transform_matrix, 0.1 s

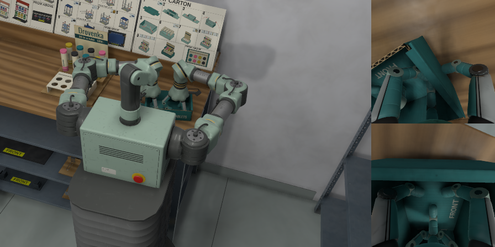R 525 -75 2, 0 1 -100, -96 28 0, 38, tips 0 -27 132, 22 13 132, -24 14 133. L 497 52 9, 0 0 -100, -21 98 0, 16, tips 0 26 132, 7 -9 127, -6 -9 126. Base. Camera -884 -284 1232, 73 8 -68, 21 -97 11
right matrix: -0.278 -0.961 0.005 0.525 -0.961 0.278 0.010 -0.075 -0.011 -0.002 -1.000 0.002; gripper: 0.038; thumb: 0.000 -0.027 0.132; index: 0.022 0.013 0.132; middle: -0.024 0.014 0.133
left matrix: -0.977 -0.215 0.002 0.497 -0.215 0.977 0.003 0.052 -0.003 0.003 -1.000 0.009; gripper: 0.016; thumb: 0.000 0.026 0.132; index: 0.007 -0.009 0.127; middle: -0.006 -0.009 0.126
base: 0.000 0.000 0.000

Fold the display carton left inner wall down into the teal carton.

right matrix: -0.279 -0.960 0.005 0.525 -0.960 0.279 0.004 -0.077 -0.005 -0.004 -1.000 -0.006; gripper: 0.045; thumb: 0.000 -0.027 0.133; index: 0.029 0.016 0.137; middle: -0.026 0.014 0.136
left matrix: -0.976 -0.218 0.000 0.496 -0.218 0.976 0.000 0.059 0.000 0.000 -1.000 0.007; gripper: 0.002; thumb: 0.000 0.009 0.122; index: -0.009 0.005 0.115; middle: 0.009 0.005 0.114
